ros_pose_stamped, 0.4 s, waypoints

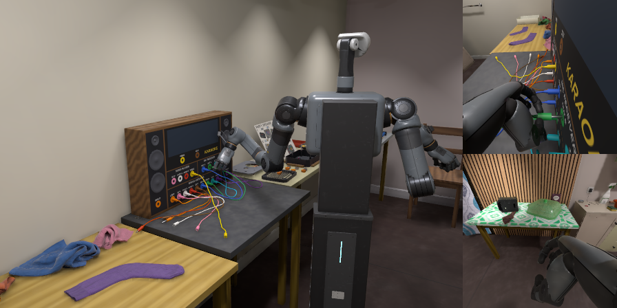R 308 -497 207, 48 -24 -84, -61 -78 -13, 10, tips 17 28 107, 26 65 109, 6 44 75, -13 40 67. L 380 615 127, 22 45 -86, 97 -1 24, 1, tips 16 -33 108, 25 -56 109, 6 -45 63, -14 -43 56. Base. Camera -1494 158 702, 95 19 -25, 19 -98 -1
right_pose: {position: {x: 0.3083, y: -0.4968, z: 0.2065}, orientation: {x: 0.900, y: -0.332, z: 0.280, w: 0.030}}
right_gripper: {position: 0.0103}
right_thumb: {thumb_x: 0.0169, thumb_y: 0.0276, thumb_z: 0.1074}
right_index: {index_x: 0.0256, index_y: 0.0650, index_z: 0.1089}
right_middle: {middle_x: 0.0056, middle_y: 0.0437, middle_z: 0.0751}
right_ring: {ring_x: -0.0131, ring_y: 0.0403, ring_z: 0.0670}
left_pose: {position: {x: 0.3798, y: 0.6146, z: 0.1269}, orientation: {x: -0.665, y: -0.699, z: -0.249, w: 0.079}}
left_gripper: {position: 0.0006}
left_thumb: {thumb_x: 0.0162, thumb_y: -0.0331, thumb_z: 0.1079}
left_index: {index_x: 0.0247, index_y: -0.0556, index_z: 0.1089}
left_middle: {middle_x: 0.0056, middle_y: -0.0448, middle_z: 0.0628}
left_ring: {ring_x: -0.0135, ring_y: -0.0425, ring_z: 0.0562}
base: {forward: 0.0000, left: 0.0000, turn_left: 0.000}

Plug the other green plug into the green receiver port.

right_pose: {position: {x: 0.3086, y: -0.4971, z: 0.2065}, orientation: {x: 0.900, y: -0.333, z: 0.280, w: 0.028}}
right_gripper: {position: 0.0108}
right_thumb: {thumb_x: 0.0176, thumb_y: 0.0273, thumb_z: 0.1076}
right_index: {index_x: 0.0259, index_y: 0.0652, index_z: 0.1089}
right_middle: {middle_x: 0.0056, middle_y: 0.0443, middle_z: 0.0753}
right_ring: {ring_x: -0.0131, ring_y: 0.0400, ring_z: 0.0677}
left_pose: {position: {x: 0.3793, y: 0.6154, z: 0.1295}, orientation: {x: -0.665, y: -0.699, z: -0.249, w: 0.079}}
left_gripper: {position: 0.0003}
left_thumb: {thumb_x: 0.0183, thumb_y: -0.0389, thumb_z: 0.1056}
left_index: {index_x: 0.0247, index_y: -0.0503, index_z: 0.1060}
left_middle: {middle_x: 0.0056, middle_y: -0.0448, middle_z: 0.0627}
left_ring: {ring_x: -0.0134, ring_y: -0.0426, ring_z: 0.0561}
base: {forward: 0.0003, left: 0.0000, turn_left: -0.001}
